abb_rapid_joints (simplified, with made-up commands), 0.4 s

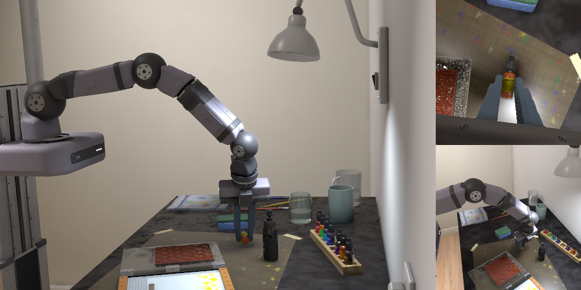R joints -5 70 66 23 51 60, 553 129 28, -11 29 -95, 94 34 -1, 22. Torso joints 860. Camera 958 -1410 524, -29 95 -15, 96 28 -5
MoveAbsJ [-5.3,70.3,66.1,23.0,51.0,59.7], v10, fine, tool0;
g_MoveTo 21.5;
Set_torso [860.4];

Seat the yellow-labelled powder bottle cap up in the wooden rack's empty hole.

MoveAbsJ [-5.3,71.9,64.8,23.0,51.0,59.2], v30, fine, tool0;
g_MoveTo 44.8;
